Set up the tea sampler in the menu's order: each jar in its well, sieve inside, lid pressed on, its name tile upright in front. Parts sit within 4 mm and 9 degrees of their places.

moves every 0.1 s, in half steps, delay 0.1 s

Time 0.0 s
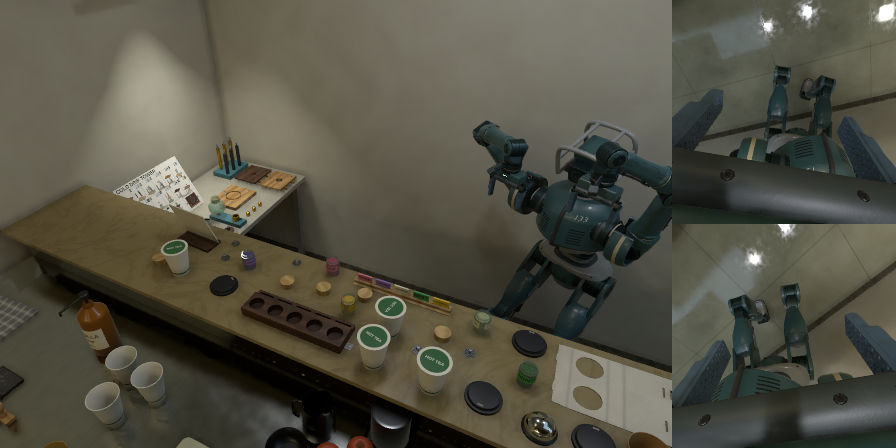C536 R652733604500600500443500582110e649696677 L687702530499600499443500582110e752683540

hold
R500496500 L500496500
R500488500e500488500 L500488500e500488500
R500478500e500476500 L500478500e500476500
R500466500e500464500 L500466500e503464499
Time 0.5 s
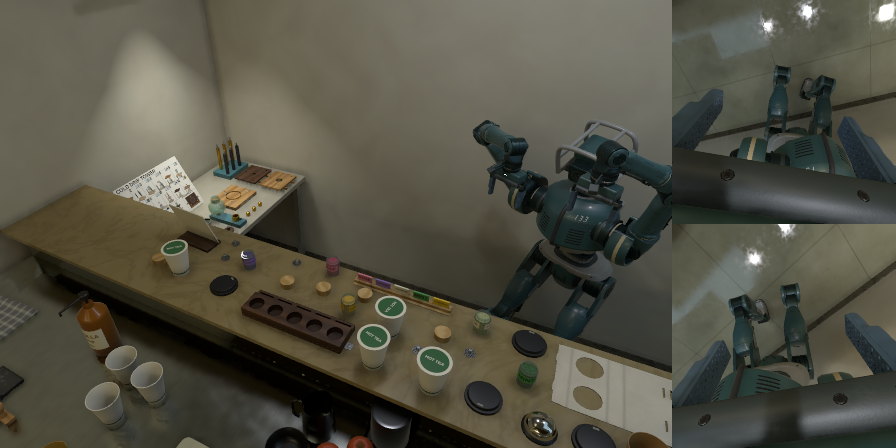C536 R652731604500600500443500582110e649696677 L687700530499600499444500583110e752683540

R500456500e500458500 L500456500e500458500
R500446500e501454498 L500446500e494454501
R500446500e501454498 L500446500e494452513
R500452500e501456498 L500452500e496454509
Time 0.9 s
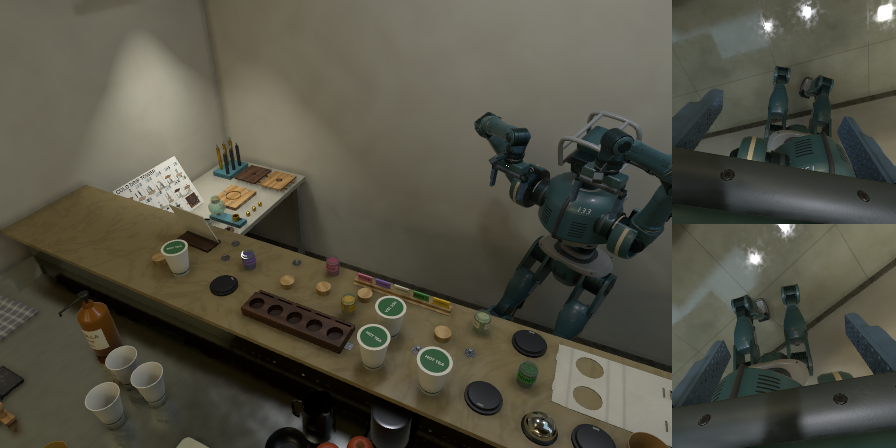C536 R652721604500600500443500582110e649687677 L687690530499600499443500583110e752674540

R500456500e500456500 L500456500e499456504
R500456500e500456500 L500456500e501456503
R500460500e500456500 L500460500e502458494
R500458500e500456500 L500458500e502458497
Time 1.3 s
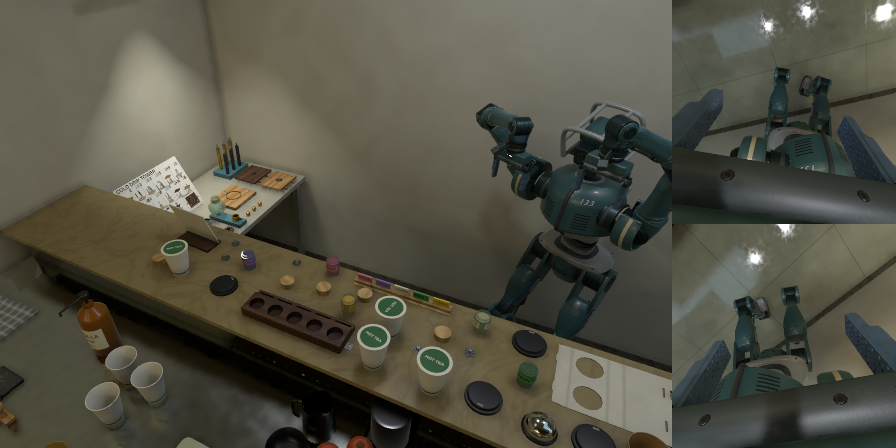C536 R652711604500600500443500582110e650678677 L687681530499600499443500582110e751665541

R500456500e500456500 L500456500e499456502
R500454500e500456500 L500454500e498454506
R500456500e500456500 L500456500e501456503
R500460500e500458500 L500460500e503460492
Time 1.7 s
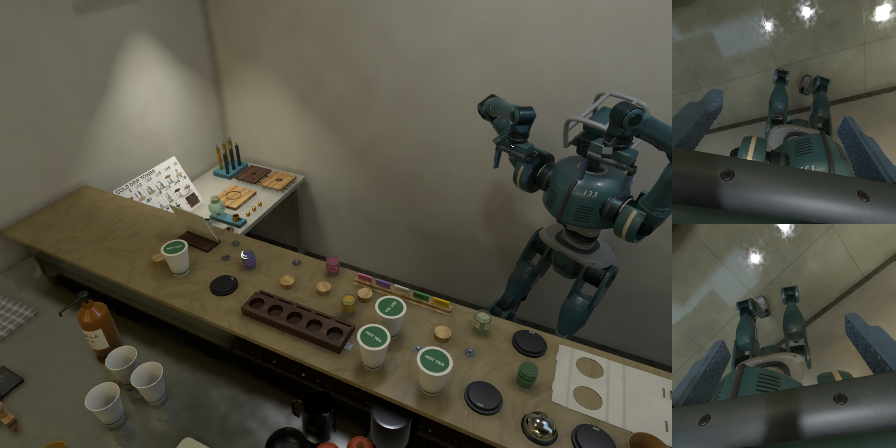C536 R652702604500600500443500582110e650669677 L687672530499600499443500582110e751656541

R500458500e500458500 L500458500e501458498
R500460500e500458500 L500458500e499458497
R500456500e500456500 L500456500e501456503
R500456500e500456500 L500458500e500456500
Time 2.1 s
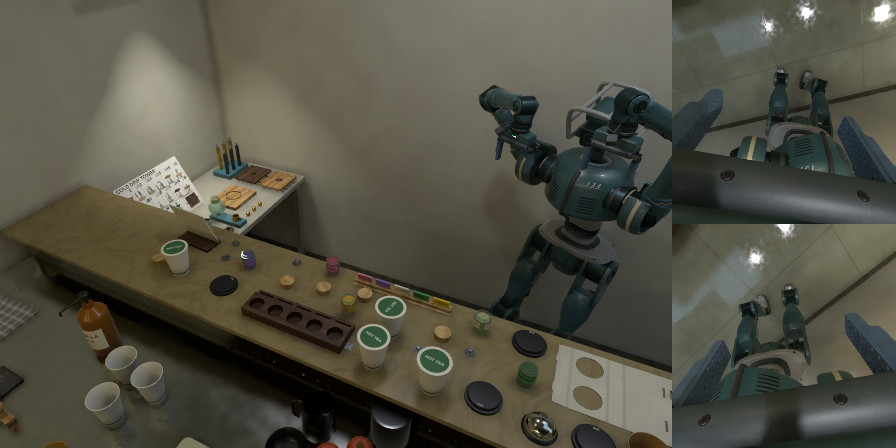C536 R652694604500600500443500582110e650660677 L687663530499600499443500583110e751647541

R500458500e500456500 L500458500e501458496
R500462500e499458502 L500462500e502460489
R500470500e498460503 L500470500e507460490
R500480500e496472502 L500480500e505470496
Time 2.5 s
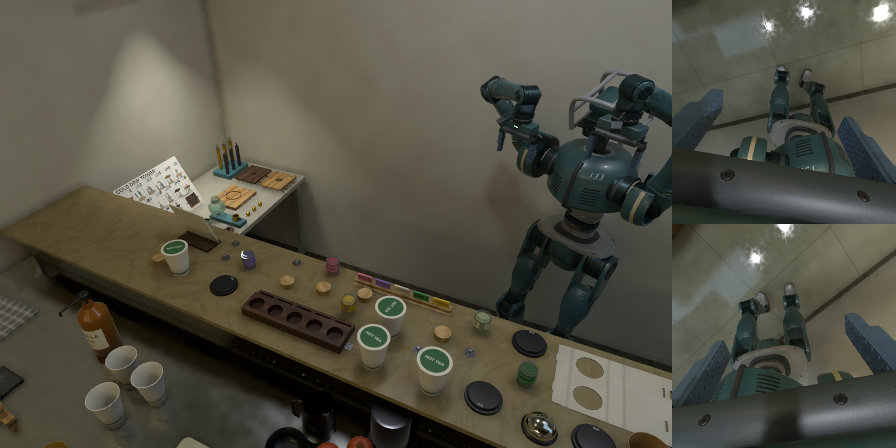C536 R652685604500600500443500582110e650651677 L687654530499600499443500583110e752638540

hold
hold
hold
hold
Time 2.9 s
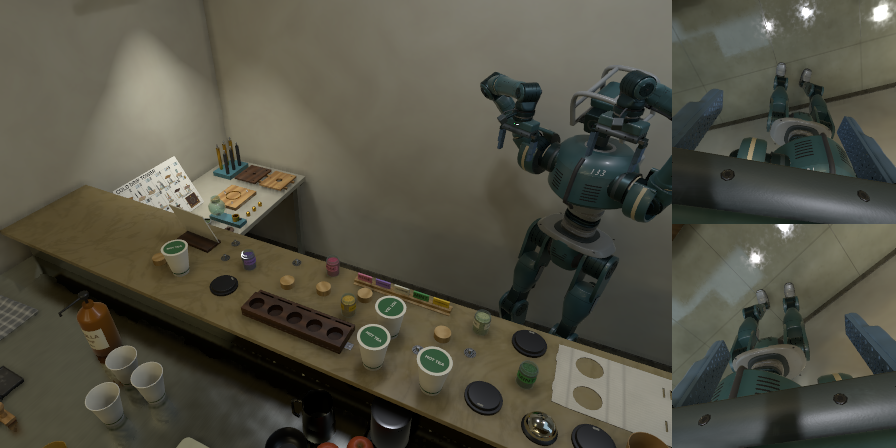C536 R652684604500600500443500582110e649647677 L687653530499600499443500582110e753634540

hold
B501499500
B502498501
B504496502
B506493503
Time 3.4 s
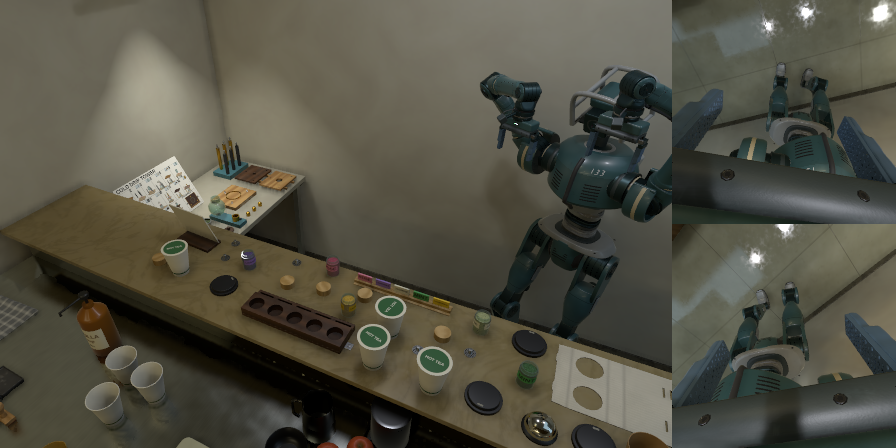C536 R652684604500600500443500582110e649647677 L686653530499600499443500582110e752634540

B508491504
B510489505
B512487506
B515484506
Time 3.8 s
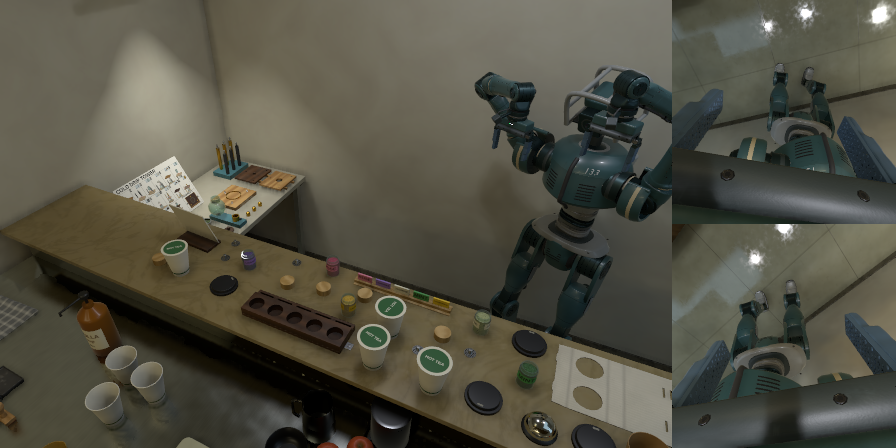C536 R647684604500600500442500581110e643647677 L682653530499600499442500582110e748634541

B517482507
B518480508
B520479510
L500500500 B522477510
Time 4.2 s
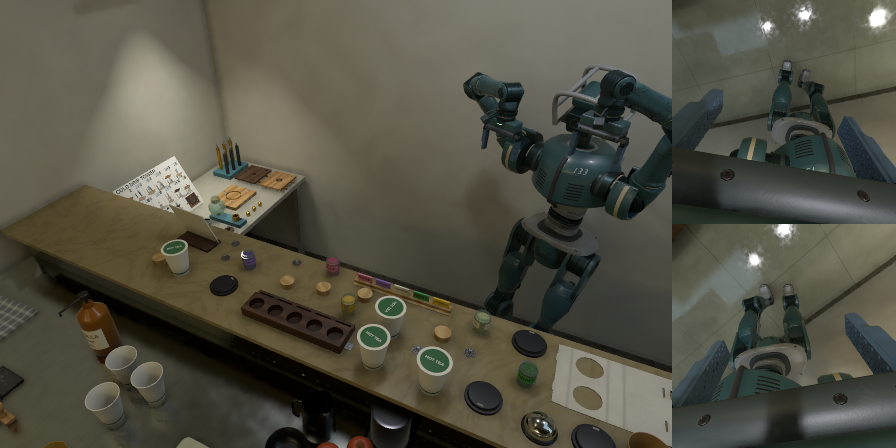C536 R637684604500600500440500580110e633647677 L674653531499600499441500580110e740634543

B524475511
B525473512
B527471513
B528469513
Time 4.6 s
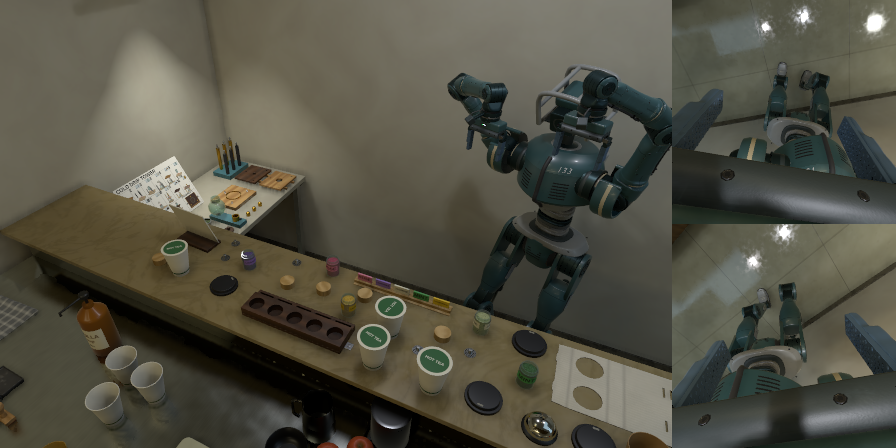C536 R623684604500600500438500578110e617647677 L663653532499600499438500578110e729634546

B530468513
B531467514
B532465515
B533464516
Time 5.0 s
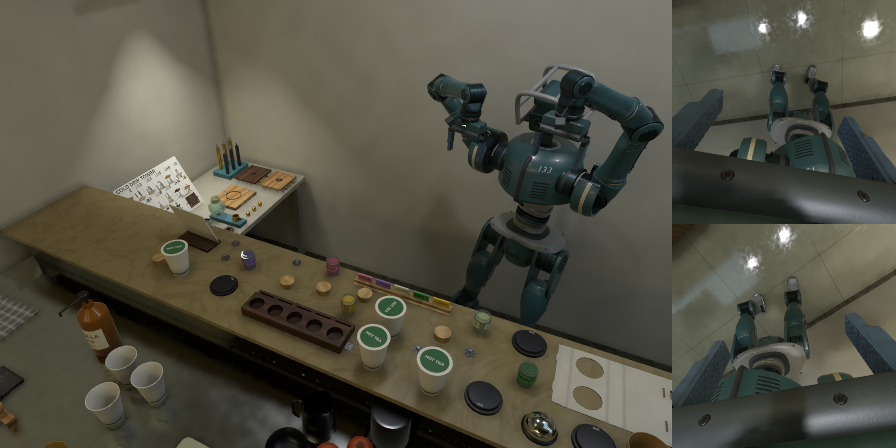C536 R606683603500600500435500576110e598647676 L648653533499600499435500576110e714634550

B535463516
B536462516
B537461517
B537460517
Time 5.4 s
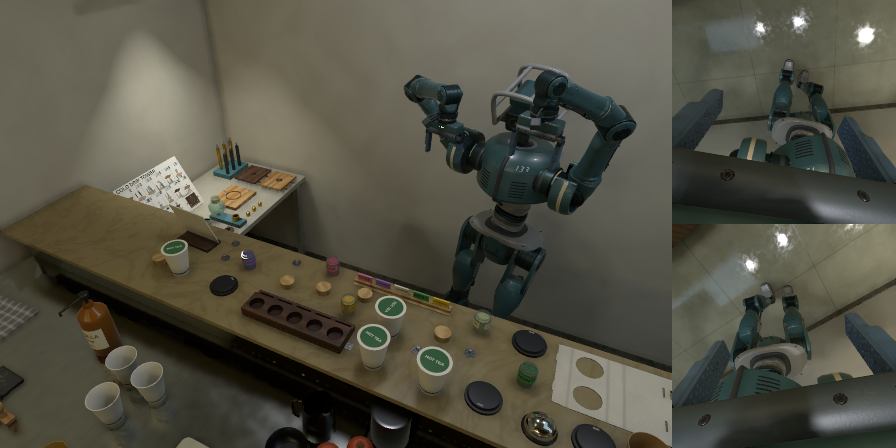C536 R586683601500600500431500572110e575647674 L632653534499600499431500573110e697634553

B538460517
B539459517
B539459518
B539458518
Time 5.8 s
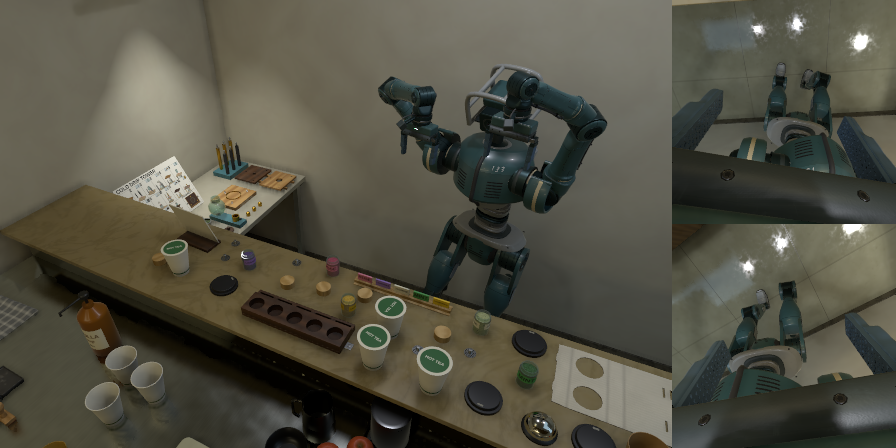C536 R564683598500600500428500569110e550647670 L613653533499600499428500569110e678634556

B539458518
B540458518
B540459519
B540459518
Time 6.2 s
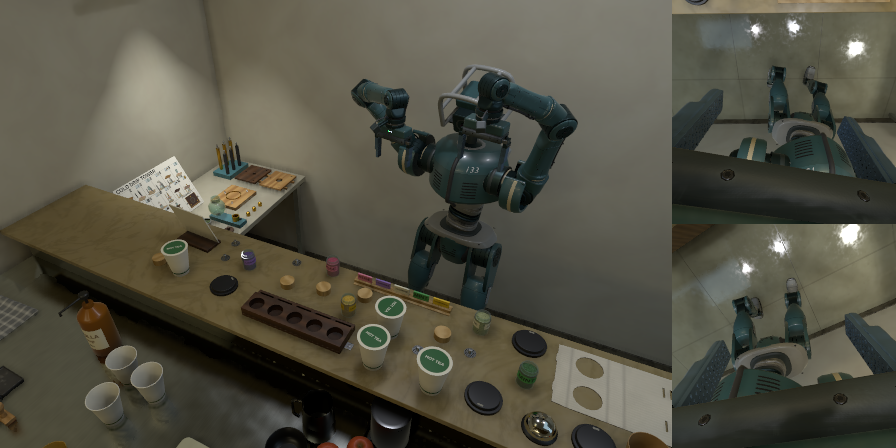C536 R542683594500600500424500565110e524647665 L595653532499600499424500565110e658634557

B539458518
B538458518
B538459518
B538460517
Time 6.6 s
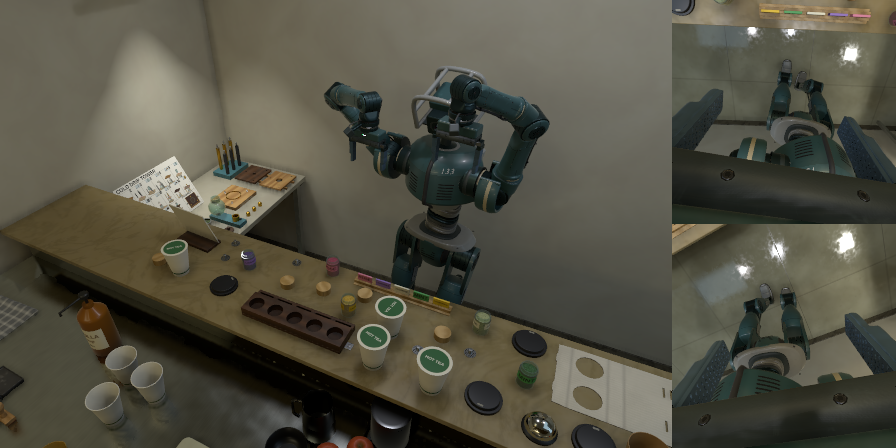C536 R521684589500600500421500561110e498647658 L576653529499600499421500561110e638634558

B537461517
B536462516
B535463516
B534464516
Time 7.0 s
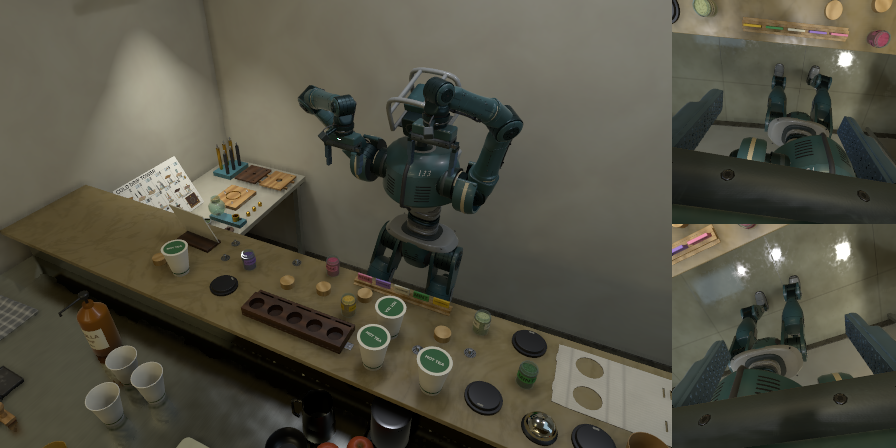C536 R501684582500600500418500557110e475647651 L559653525500600499418500557110e619634558

B533465515
B532466514
B530467514
B529469514
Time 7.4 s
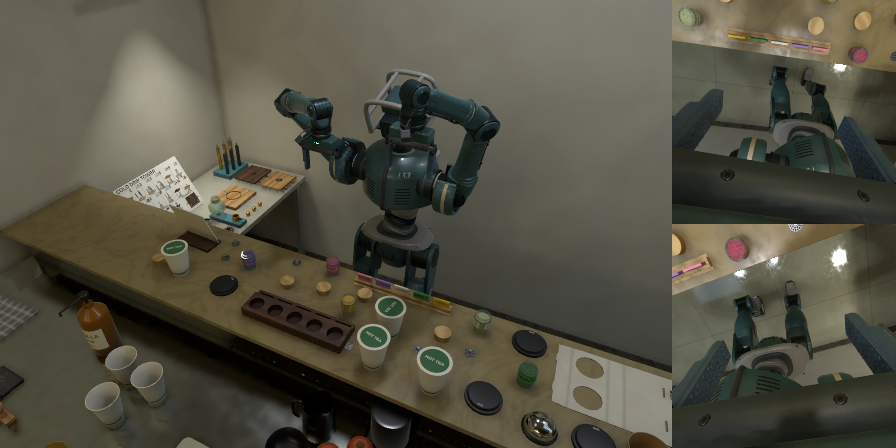C536 R483684576500600500415500553110e454647643 L544653522500600499416500554110e602634557

B528471513
B526473512
B524474511
B522475510
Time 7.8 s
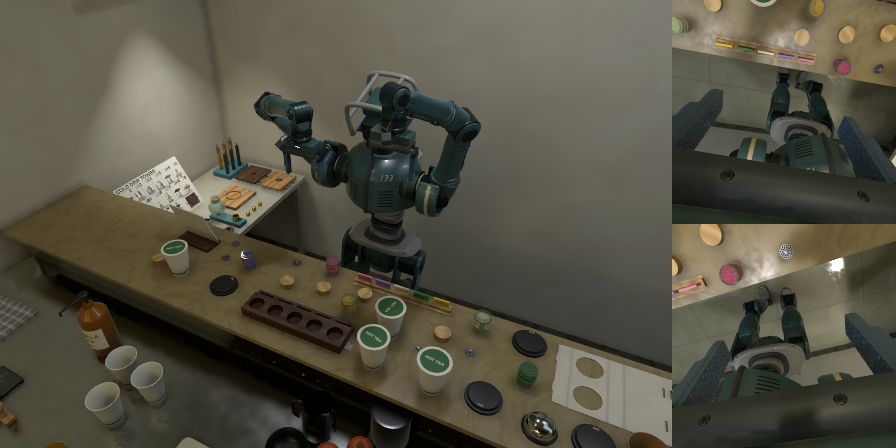C536 R469684570500600500413500550110e437647636 L532653518500600499414500551110e588634555

B521477509
B519480509
B517482508
B515484507
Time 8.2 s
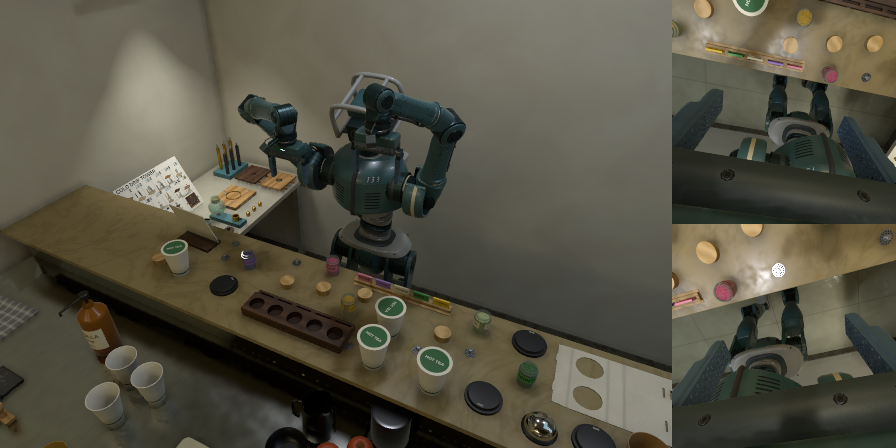C536 R458684566500600500412500548110e424647631 L522653515500600499412500548110e577634554

B513486506
B511488505
B509490504
B507492503
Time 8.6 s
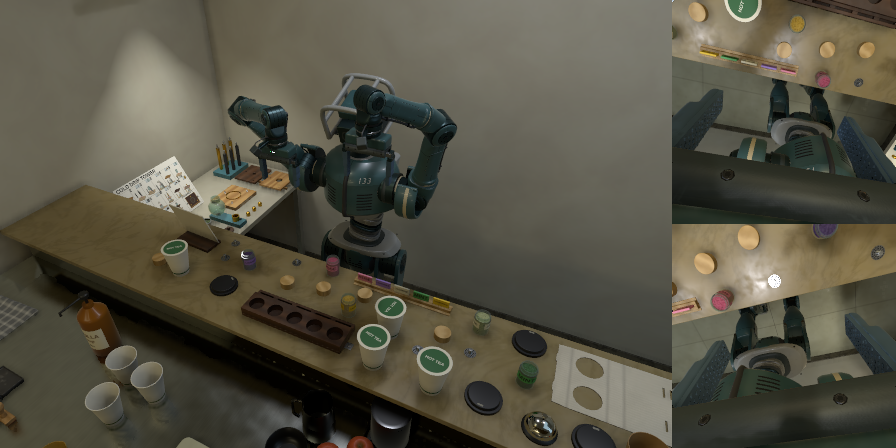C536 R451684563500600500411500546110e415647627 L516653513500600499412500547110e571634553

B505494503
B503497502
hold
hold
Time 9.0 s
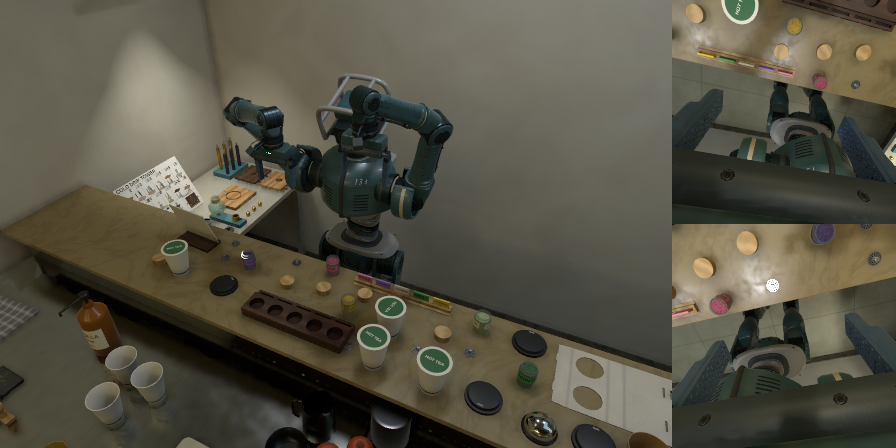C536 R449684562500600500411500546110e412647625 L514653513500600499411500546110e568634552

hold
hold
hold
E500505
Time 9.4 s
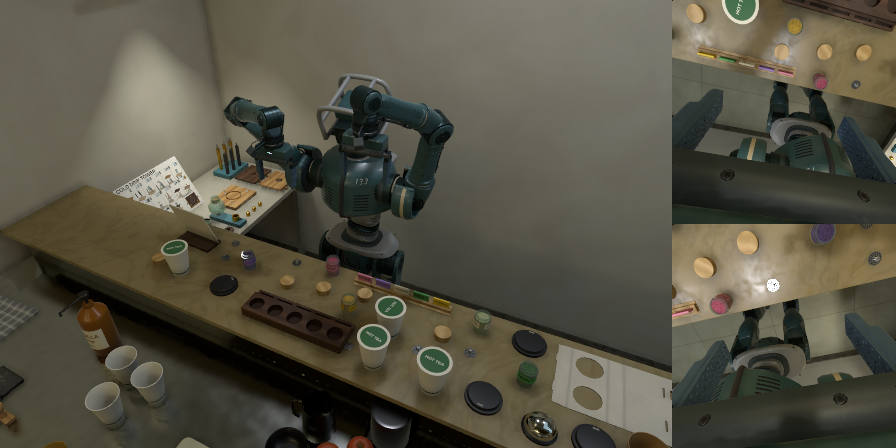C536 R449683562500600500411500546110e412647625 L515653513500600499411500546110e568634552

E502525
E504550
E505567
E505561
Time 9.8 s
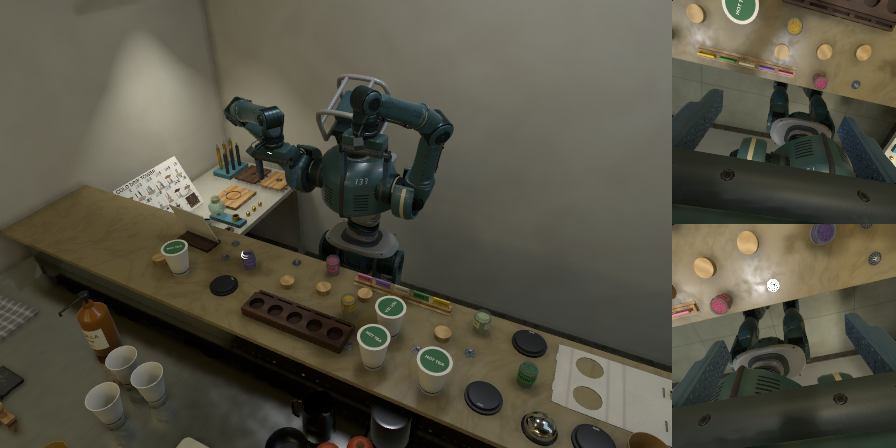C536 R449683562500600500411500546110e412647625 L515653513500600499411500546110e568634552

hold
hold
hold
hold
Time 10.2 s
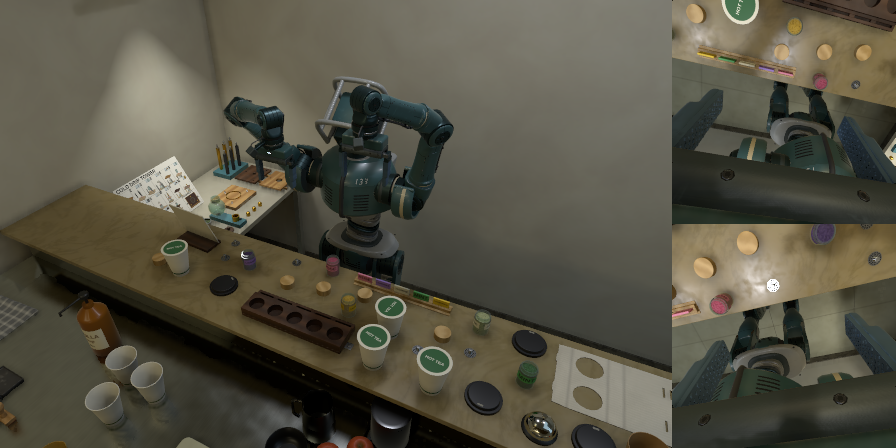C536 R449683562500600500411500546110e412647625 L515653513500600499411500546110e568634552

hold
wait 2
R513518495496494502460 L513520491500494500460e525508487
R530538489493486504460 L529542483500488500460e552518471
R550558479489476506460 L548566471500482500460e576532456
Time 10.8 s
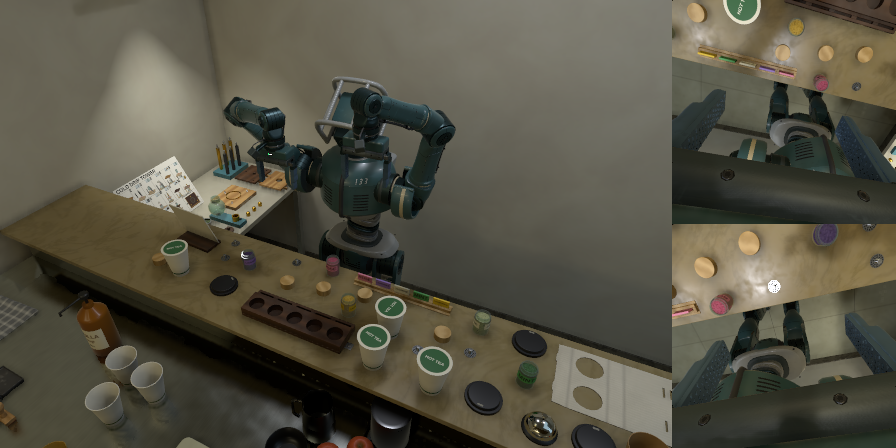C536 R451686561499600498410500543106e412647625 L516655512500600499410500544101e569635551

R562572472487470505463 L559580462500478500467e587544446
R568582471485468506500 L565588460500476500500e589558442
R570584470484468504500 L565590460500476500500e585568442
R571584472483466502500 L563590461502476499500e577578444
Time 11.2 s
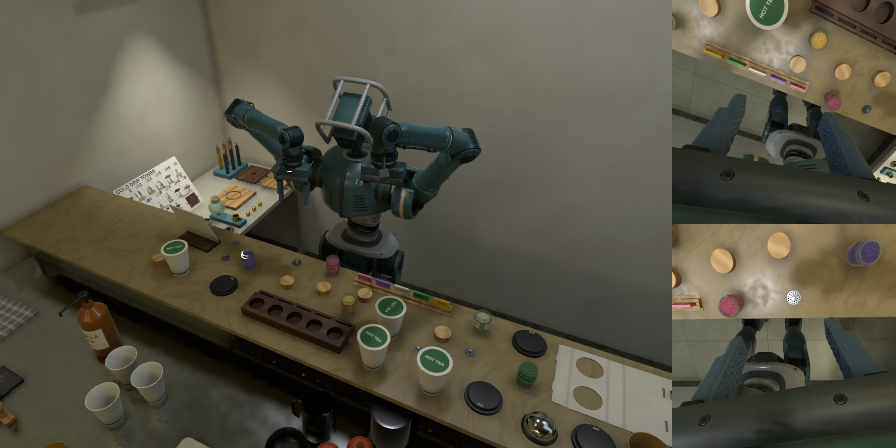C536 R464701556497599488403499523070e414647619 L528672504500600499404500529065e587644541

R571584472483466502500 L563590461502476499500e570584448
R571584472482466500500 L565590460500474500500e566582461
R570584470484468499500 L565588460500474500500e560574478
R571584472483468498500 L564588462500476500500e556576482
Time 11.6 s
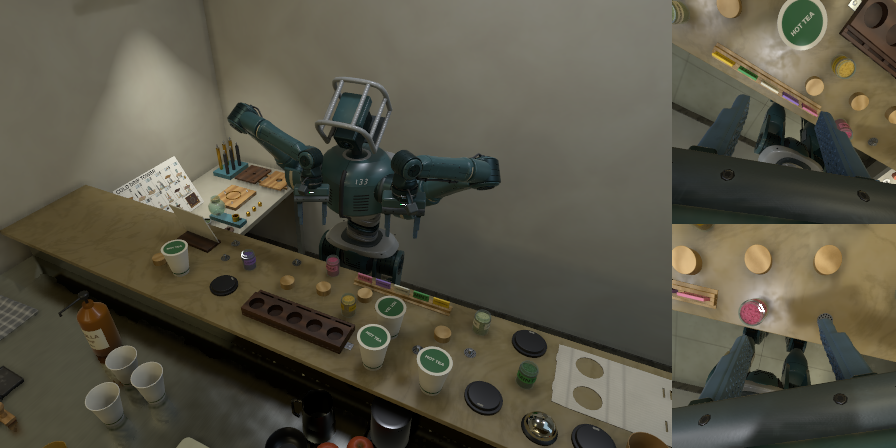C536 R478719550500597476400500499064e419647609 L542691495500600499401500511064e602660531

R568584474483470498500 L564590462500476500500
R551584480487476498500 L565590460500474500500
R533580485493486499500 L565590460500474500500
R514562493496494500500e532506466 L563590461501476497500
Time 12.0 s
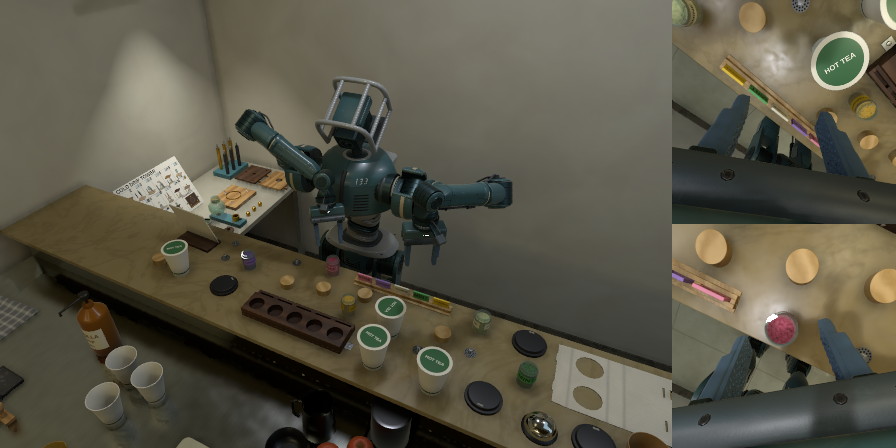C536 R491736546506594468402500480064e427647595 L555709487499600499400499493064e613676529

R504542495497498499500e522502482 L563588461499476498500
R499520498 L563588461500476500500
L567586463500474500500e531566511
R500500500 L578578468500472500500e532568517
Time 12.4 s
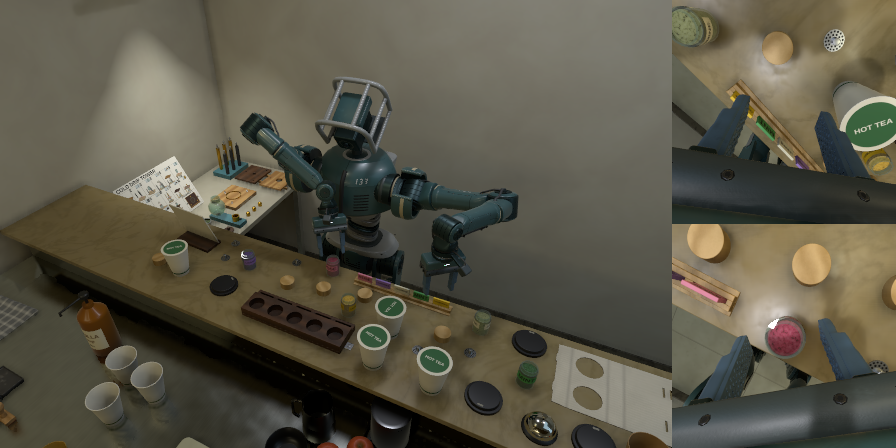C536 R492744545507594467402500478064e432649590 L568728479500600500403500476064e620688530

L590564478500472500500
L601538495500472500500
L607516510499474498500
L600504520499476498500
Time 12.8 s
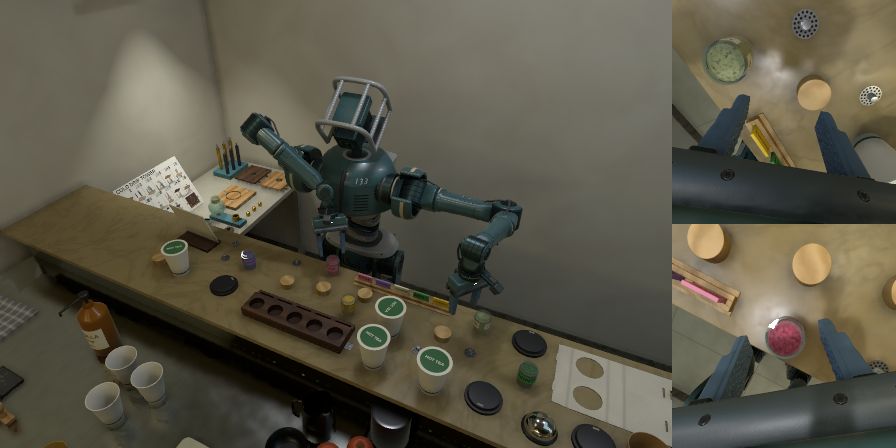C536 R492744545507594467402500478064e432648590 L588739476500600500410500456064e627701535

L585506521500480500500
L553518515500488500500
L522526507
L503520501
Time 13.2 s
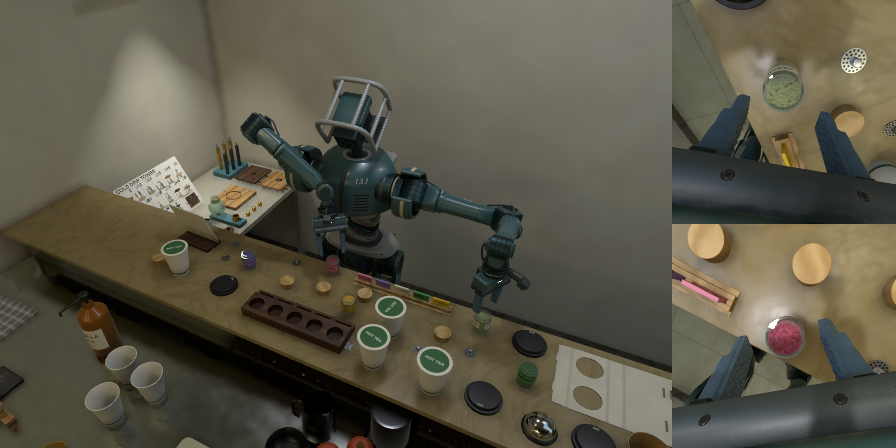C536 R492744545507594467402500478064e432648590 L603742479499600500416499446064e632711544

hold
hold
hold
L500518500
L501538497
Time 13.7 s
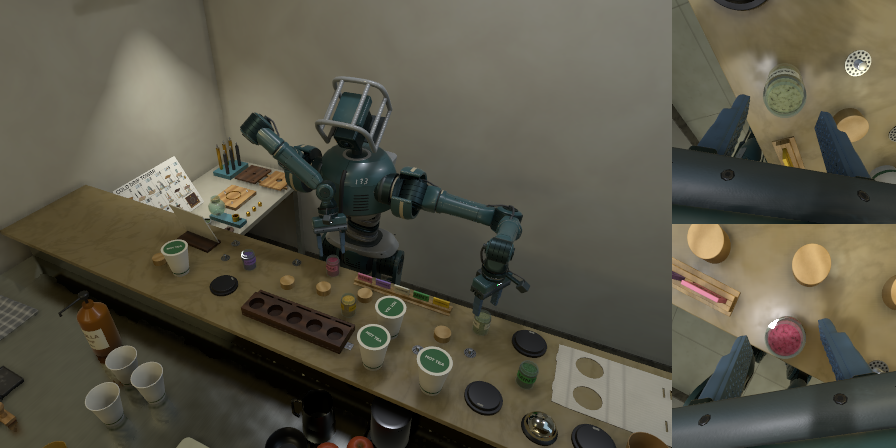C536 R492744545507594467402500478064e432648590 L603744479500600500416500446064e632712545

L502554499
L500554500
L500546500
L500532500
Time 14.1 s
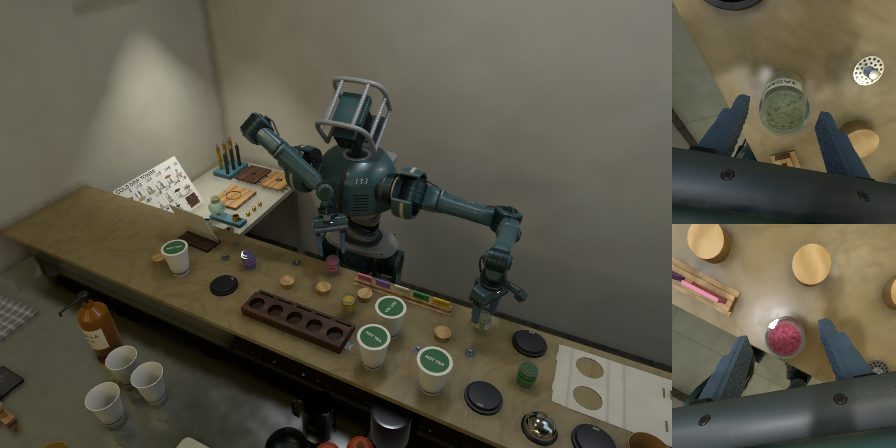C536 R492744545507594467402500478064e432648590 L603753479500600500416500446064e633714546

L500516500
L500506500
hold
L500500500500500500474
